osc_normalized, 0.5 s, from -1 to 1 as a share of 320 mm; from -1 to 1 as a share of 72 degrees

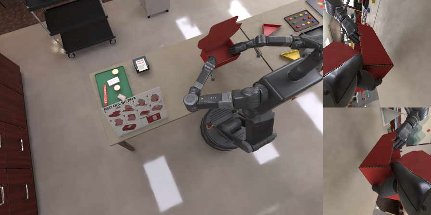R 466 -115 132, 60 -1 -80, 1 100 0, 5, tips 15 37 124, 21 57 125, 4 57 124, -12 58 121, -27 58 109. L 462 133 131, 61 0 -79, -1 100 0, 5, tips 14 -35 124, 21 -55 125, 4 -56 124, -12 -57 121, -27 -57 109. Base. Camera -109 812 1309, 32 -14 -94, -46 -89 -3

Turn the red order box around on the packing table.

[0.002, -0.005, -0.002, 0.000, 0.000, 0.000, 1.00, 0.000, 0.000, 0.000, 0.000, 0.000, 0.000, 0.000, 0.000, 0.000, 0.000, 0.000, 0.000, 0.000, 0.000, 0.000, 0.003, -0.005, -0.001, 0.000, 0.000, 0.000, 1.00, -0.003, 0.004, 0.001, 0.000, 0.000, 0.000, 0.000, 0.000, 0.000, 0.000, 0.000, 0.000, 0.000, 0.000, 0.000, -0.017, 0.021, -0.007]
